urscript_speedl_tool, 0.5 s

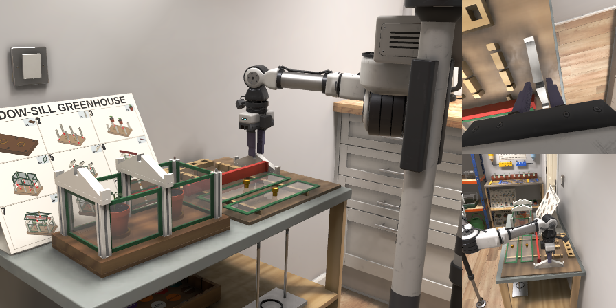R 80 378 1528, 1 100 1, 68 -1 73, 30. Base. Camera 446, 0 25 97, 100 -1 0

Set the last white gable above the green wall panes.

speedl(in_tool([-0.001, -0.001, 0.038, 0.00, 0.00, 0.00]), a=5)
rq_move(255)
set_base([0.000, 0.000, 0.000])
